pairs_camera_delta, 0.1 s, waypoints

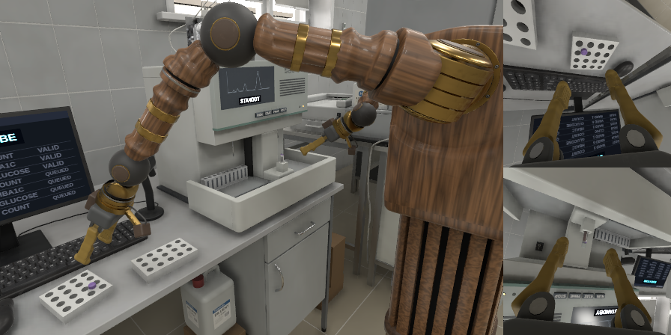R 201 -68 1032, -67 44 60, -55 26 -80, 60. L -332 166 635, -49 80 35, -14 33 -93, 60. Camera 478, -4 -95 -32

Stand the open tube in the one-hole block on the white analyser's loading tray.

done
